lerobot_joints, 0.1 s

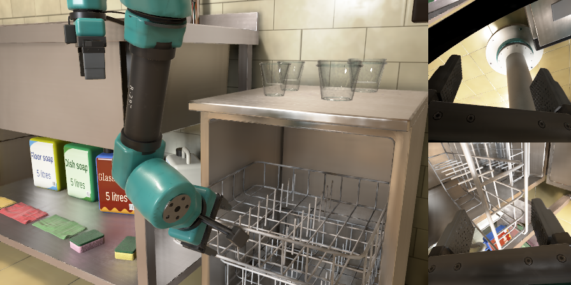R joints -23 95 96 -14 -48 66, 546 170 505, 46 64 -62, -36 -50 -79, 79. L joints 24 31 139 95 -18 -102, 306 329 789, 0 0 -100, 32 -95 0, 94. Camera 494 -497 833, 8 97 -23, 100 -8 0
{"right_j1.pos": -22.9, "right_j2.pos": 94.6, "right_j3.pos": 96.5, "right_j4.pos": -13.8, "right_j5.pos": -47.8, "right_j6.pos": 66.1, "right_grip.pos": 84, "left_j1.pos": 24.4, "left_j2.pos": 30.7, "left_j3.pos": 139.1, "left_j4.pos": 94.8, "left_j5.pos": -18.2, "left_j6.pos": -102.3, "left_grip.pos": 100}

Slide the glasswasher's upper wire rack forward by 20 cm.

{"right_j1.pos": -22.2, "right_j2.pos": 91.2, "right_j3.pos": 103.5, "right_j4.pos": -13.6, "right_j5.pos": -51.2, "right_j6.pos": 64.8, "right_grip.pos": 100, "left_j1.pos": 24.4, "left_j2.pos": 30.7, "left_j3.pos": 139.1, "left_j4.pos": 94.8, "left_j5.pos": -18.2, "left_j6.pos": -102.3, "left_grip.pos": 100}
